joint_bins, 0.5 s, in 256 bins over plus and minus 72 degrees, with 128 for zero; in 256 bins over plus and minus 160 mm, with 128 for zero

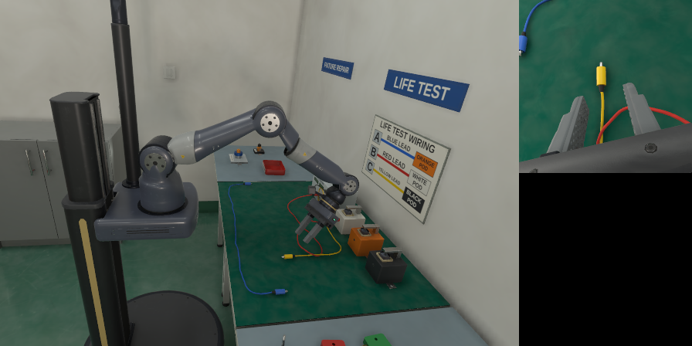R joints 10 71 50 -16 95 159, 526 -141 76, -60 -17 -78, -26 97 -1, 40. Torso joints 544. Base. Camera 184 -938 665, 19 89 -40, 98 -17 8

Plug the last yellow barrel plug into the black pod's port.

137 132 128 137 127 141 93 128 128 128 128
